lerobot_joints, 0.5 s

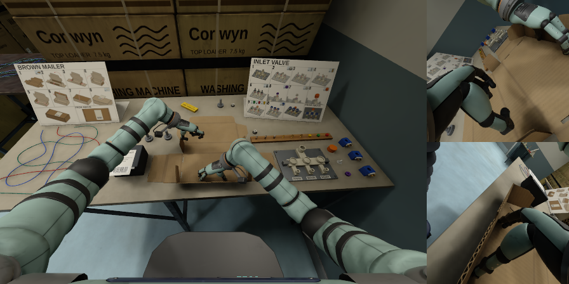R joints 26 15 -35 98 79 -94 -13, 373 2 895, 1 0 -100, 3 100 0, 81, tips 12 -10 103, 18 90 104, 3 90 105. L joints 49 27 -33 65 111 -86 -40, 529 87 956, 1 -14 -99, -3 99 -14, 29, tips 13 -11 91, 13 -67 91, 5 -37 62. Torso joints 354. Base. Head 0 49. Camera 88 0 1480, 63 0 -77, 0 -100 0
{"right_j1.pos": 25.9, "right_j2.pos": 14.5, "right_j3.pos": -35.0, "right_j4.pos": 97.7, "right_j5.pos": 79.3, "right_j6.pos": -94.2, "right_j7.pos": -13.3, "right_grip.pos": 100, "right_thumb_x.pos": 12.5, "right_thumb_y.pos": -10.4, "right_thumb_z.pos": 103.3, "right_index_x.pos": 18.0, "right_index_y.pos": 89.6, "right_index_z.pos": 104.0, "right_middle_x.pos": 2.9, "right_middle_y.pos": 89.5, "right_middle_z.pos": 105.1, "left_j1.pos": 49.3, "left_j2.pos": 27.0, "left_j3.pos": -33.3, "left_j4.pos": 64.8, "left_j5.pos": 111.5, "left_j6.pos": -86.4, "left_j7.pos": -39.8, "left_grip.pos": 35, "left_thumb_x.pos": 12.5, "left_thumb_y.pos": -11.0, "left_thumb_z.pos": 90.8, "left_index_x.pos": 13.0, "left_index_y.pos": -67.5, "left_index_z.pos": 91.3, "left_middle_x.pos": 4.9, "left_middle_y.pos": -36.8, "left_middle_z.pos": 62.4, "t1.pos": 354.3, "forward.pos": 0.0, "left.pos": 0.0, "turn_left.pos": 0.0, "pan.pos": 0.0, "tilt.pos": 48.8}

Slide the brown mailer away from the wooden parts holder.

{"right_j1.pos": 21.2, "right_j2.pos": 14.8, "right_j3.pos": -36.6, "right_j4.pos": 104.5, "right_j5.pos": 76.8, "right_j6.pos": -95.7, "right_j7.pos": -9.9, "right_grip.pos": 100, "right_thumb_x.pos": 12.7, "right_thumb_y.pos": -10.0, "right_thumb_z.pos": 103.6, "right_index_x.pos": 17.9, "right_index_y.pos": 88.7, "right_index_z.pos": 104.0, "right_middle_x.pos": 3.0, "right_middle_y.pos": 89.7, "right_middle_z.pos": 105.0, "left_j1.pos": 49.3, "left_j2.pos": 26.9, "left_j3.pos": -33.3, "left_j4.pos": 64.5, "left_j5.pos": 111.4, "left_j6.pos": -86.4, "left_j7.pos": -40.0, "left_grip.pos": 36, "left_thumb_x.pos": 12.6, "left_thumb_y.pos": -11.0, "left_thumb_z.pos": 90.8, "left_index_x.pos": 13.1, "left_index_y.pos": -67.0, "left_index_z.pos": 90.9, "left_middle_x.pos": 4.9, "left_middle_y.pos": -36.9, "left_middle_z.pos": 62.5, "t1.pos": 355.2, "forward.pos": 0.0, "left.pos": 0.0, "turn_left.pos": 0.0, "pan.pos": 0.0, "tilt.pos": 48.8}
